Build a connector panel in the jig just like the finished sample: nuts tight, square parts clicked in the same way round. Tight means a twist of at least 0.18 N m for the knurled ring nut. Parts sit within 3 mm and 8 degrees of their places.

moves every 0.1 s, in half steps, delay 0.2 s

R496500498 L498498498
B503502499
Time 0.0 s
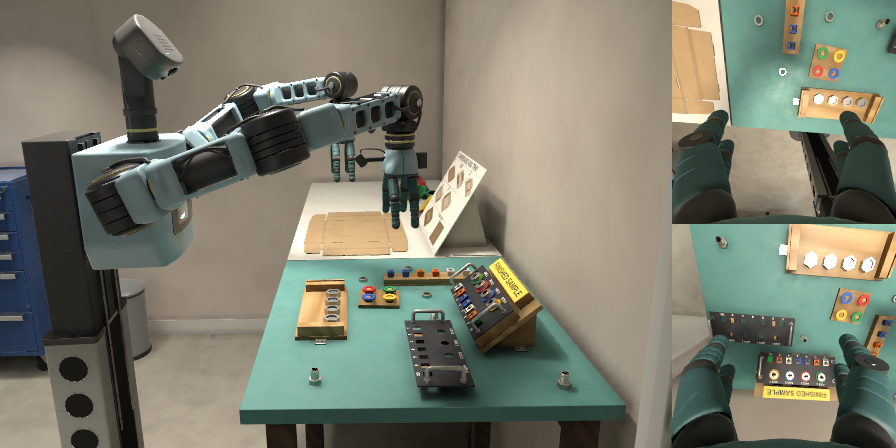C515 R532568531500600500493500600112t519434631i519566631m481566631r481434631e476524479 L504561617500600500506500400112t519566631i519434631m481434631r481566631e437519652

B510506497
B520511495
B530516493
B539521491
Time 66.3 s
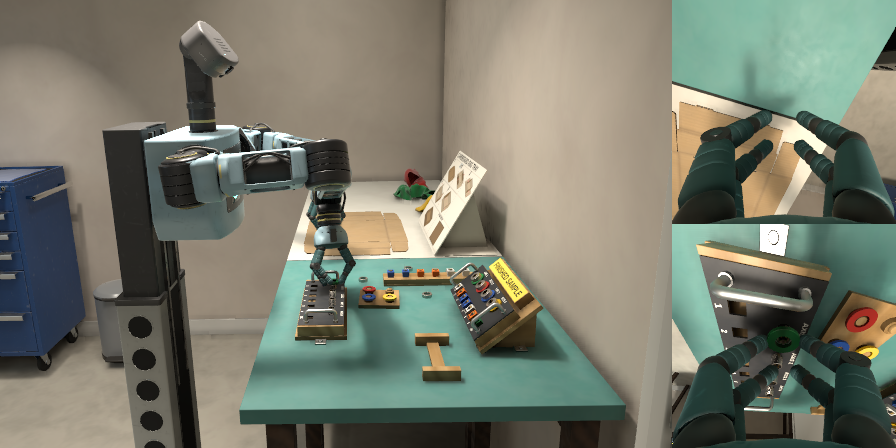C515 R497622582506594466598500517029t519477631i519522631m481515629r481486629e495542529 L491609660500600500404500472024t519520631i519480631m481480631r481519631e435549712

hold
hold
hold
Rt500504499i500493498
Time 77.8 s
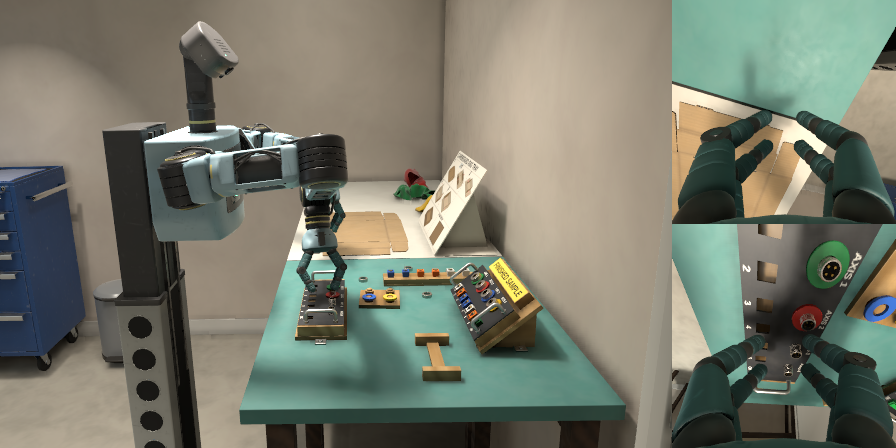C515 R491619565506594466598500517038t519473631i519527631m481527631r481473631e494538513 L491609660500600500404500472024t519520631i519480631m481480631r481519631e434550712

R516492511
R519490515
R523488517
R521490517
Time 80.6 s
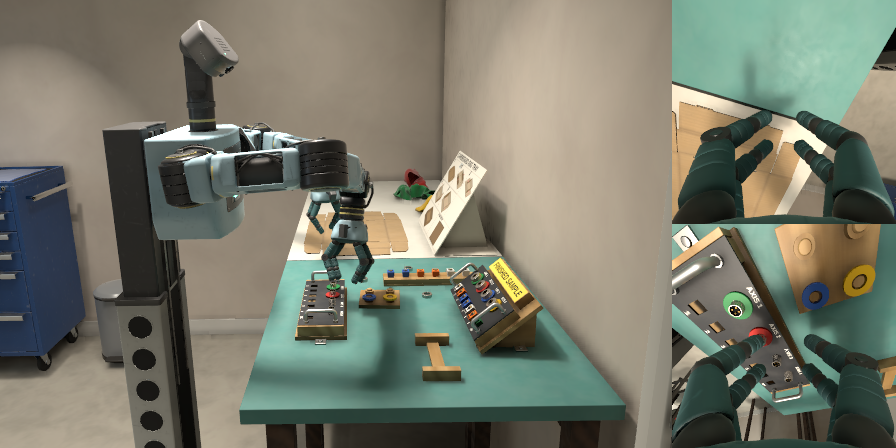C515 R506616572488596477588500453041t519471631i519529631m481529631r481471631e494540514 L491609660500600500404500472024t519520631i519480631m481480631r481519631e434549712

R537538516508580490500
R527530513506560492500
R520522509504542494500
R510512504502524496500
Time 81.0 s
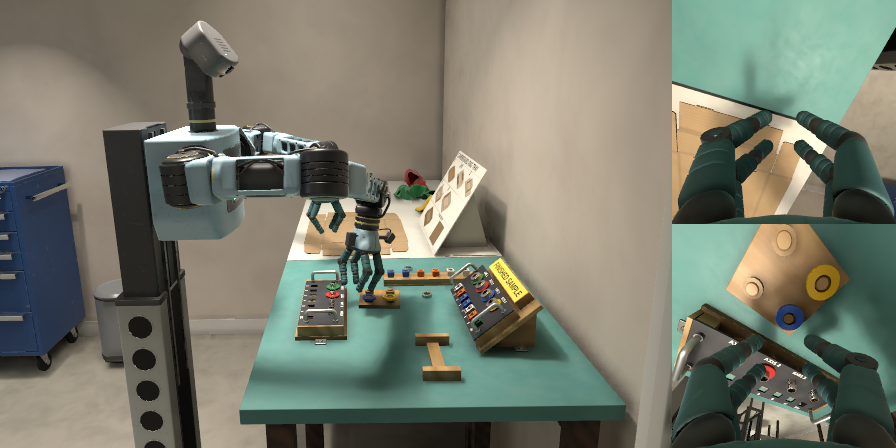C515 R513622575483598489555500416041t519471631i519529631m481529631r481471631e495544513 L491609661500600500404500472024t519520631i519480631m481480631r481519631e434549712

R504506500
hold
hold
hold
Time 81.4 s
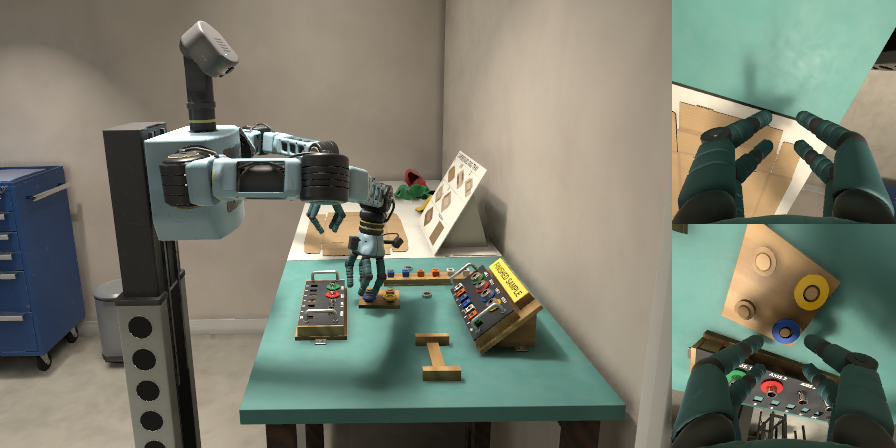C515 R515624576484598492542500409041t519471631i519529631m481529631r481471631e495546514 L491609661500600500404500472024t519520631i519480631m481480631r481519631e434549712

R498506498
R498514496
R500524496
R500528494
R500526496
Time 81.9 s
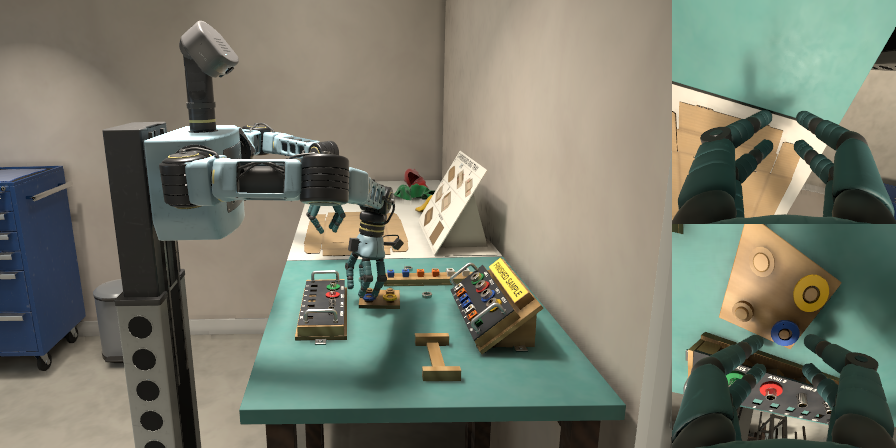C515 R515625576484598492542500409041t519471631i519529631m481529631r481471631e495546514 L491609661500600500404500472024t519520631i519480631m481480631r481519631e434549712

R498520496
R498512498
hold
hold
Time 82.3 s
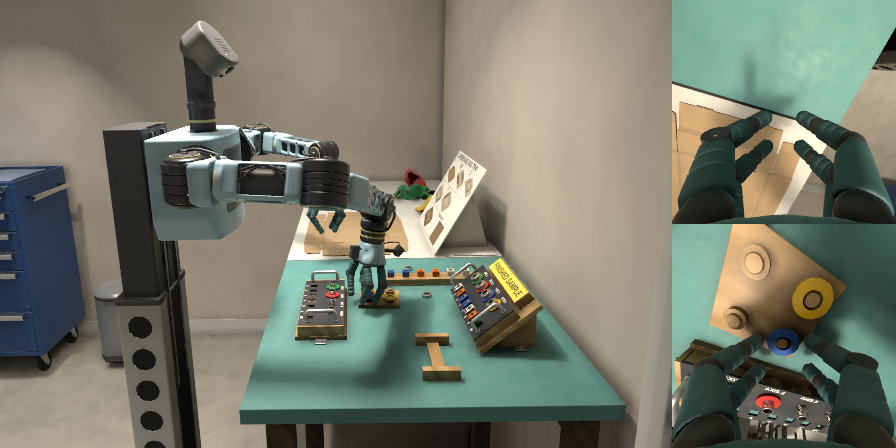C515 R515630576484598492542500409041t519471631i519529631m481529631r481471631e495549514 L491609661500600500404500472024t519520631i519480631m481480631r481519631e434549712

Rt500505500i500494500m500494500r500506500
Rt500501500i500498500m500497500r500503500
Rt500506499i500491498m500490498r500509498
hold
Rm500494498
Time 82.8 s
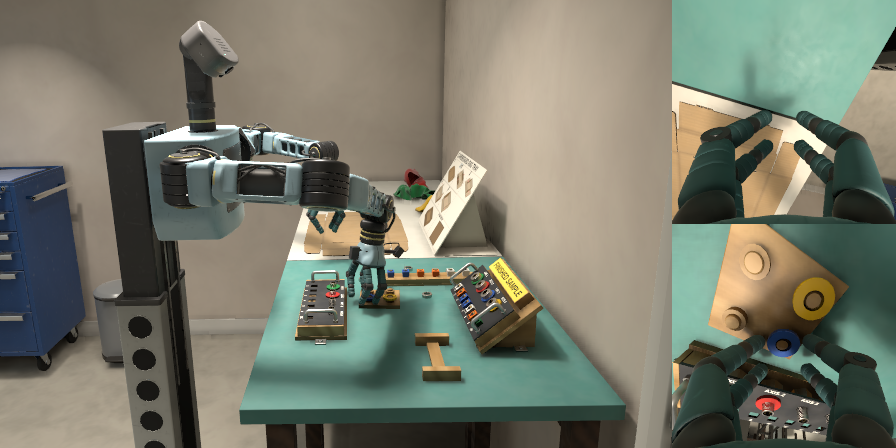C515 R515630576484598493542500409038t518473631i519527631m481526631r481474631e495549514 L491609661500600500404500472024t519520631i519480631m481480631r481519631e434549712

R498494498t500505500i500492499m500494499r500507499
R498488498t500506499i500492499m500494499r500507499
R498476498i500493499m500496499r500505499
R494466496t500506498i500492498m500497499r500503499
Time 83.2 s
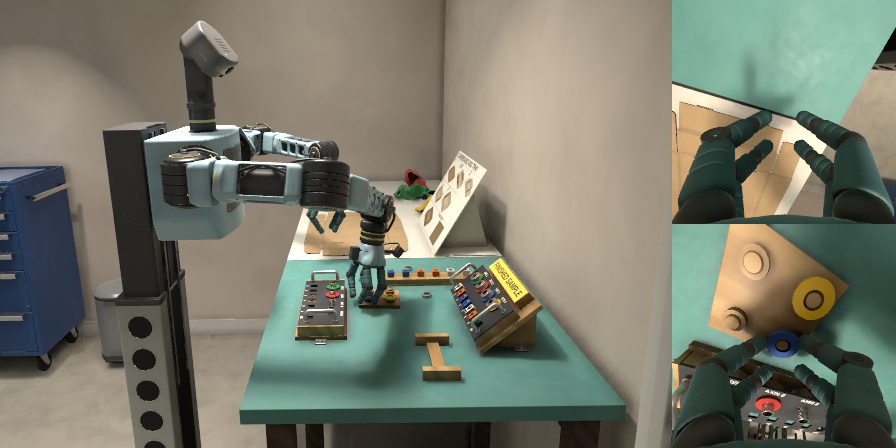C515 R515630576484598492542500409030t518476630i519522630m481519629r481481629e495549514 L491609661500600500404500472024t519520631i519480631m481480631r481519631e434549712

R484458489t500506499i500491498m500498500r500502500e497474484
R471456481e493466472
R449460464
R426466447t500507498i500489497m500497499r500502499
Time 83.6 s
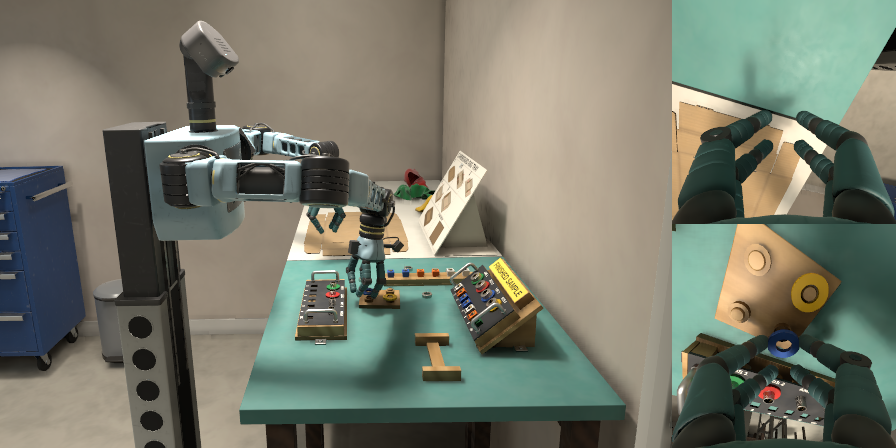C515 R515625575484598493542500409028t518477630i519522631m481514629r481486628e495547513 L491609661500600500404500472024t519520631i519480631m481480631r481519631e434549712

R405472432t500508498i500487496m500496498r500504498
R393478423t500510497i500485495m500494497r500506497
R397484426t500511497i500483494m500494497r500506497
R411490436t500512496i500481493m500493497r500506497
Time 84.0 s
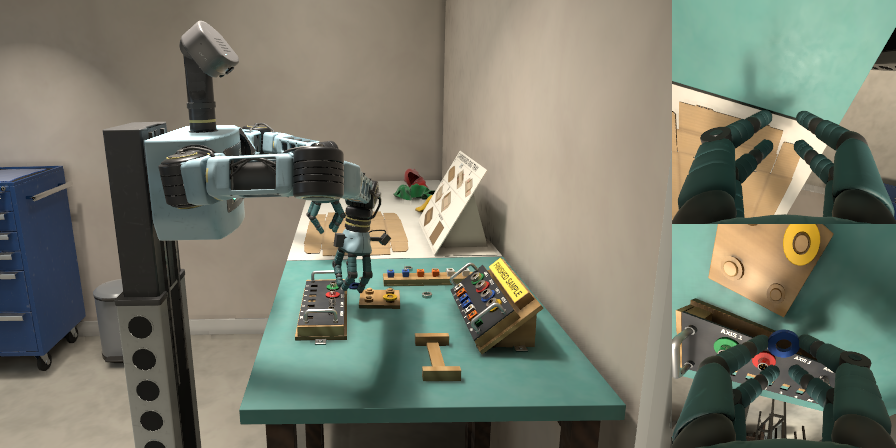C515 R505620568485599493543500409028t518478630i519522631m481512628r481488628e492541502 L491609661500600500404500472024t519520631i519480631m481480631r481519631e434549712

R436498455t500512496i500480492r500505498
R457504470i500480493
R479510485m500497499
R488510492t500510497i500483494m500500501r500500501e498498496
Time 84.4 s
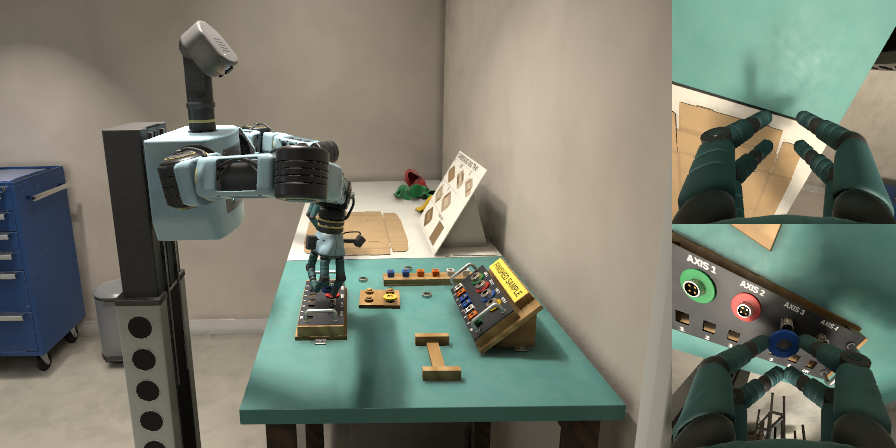C515 R490617558485599493543500409027t518478630i519522631m481506626r481493626e486540490 L491609660500600500404500472024t519520631i519480631m481480631r481519631e434549712

R494508496t500506499i500489497m500505503r500495503
R496506498t500504499i500491498m500507503r500493503
Rt500505499
hold
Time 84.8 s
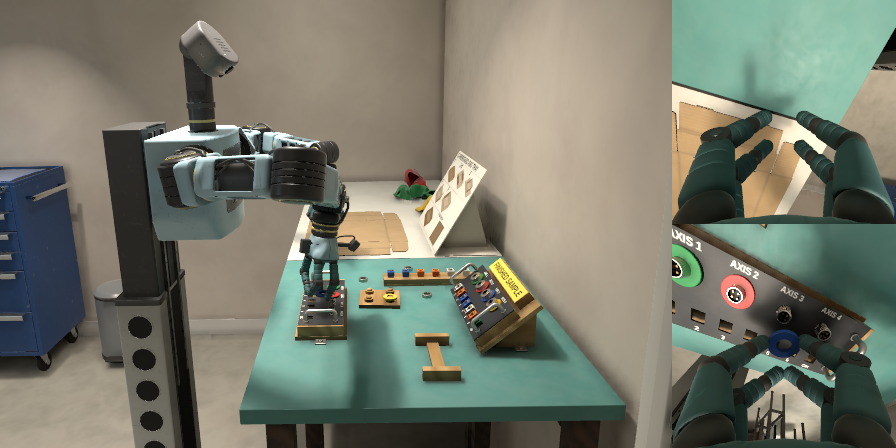C515 R487619556484598493542500409028t518478630i519522631m481508627r481492627e485540489 L491609660500600500404500472024t519520631i519480631m481480631r481519631e434549712

hold
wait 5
R508500502
R516500507
R526500511
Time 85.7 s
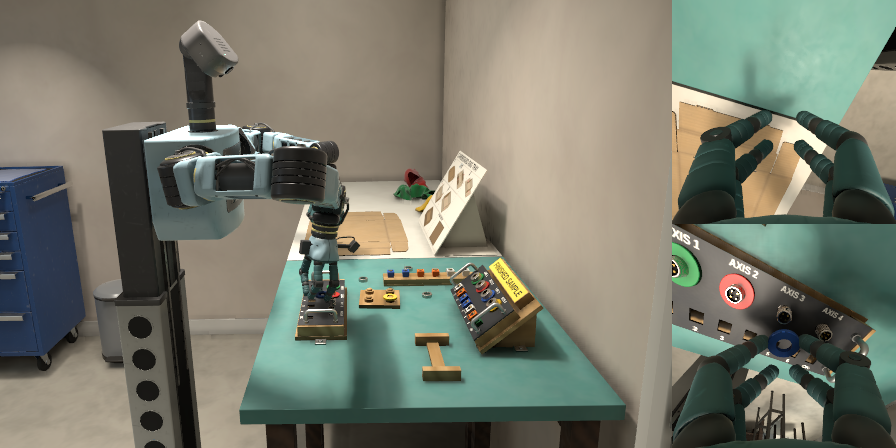C515 R487620556484598492542500409028t518478631i519522631m481513629r481486629e485540489 L491609660500600500404500472024t519520631i519480631m481480631r481519631e434549712

R530500511
R526504509
R516510505
R506514502
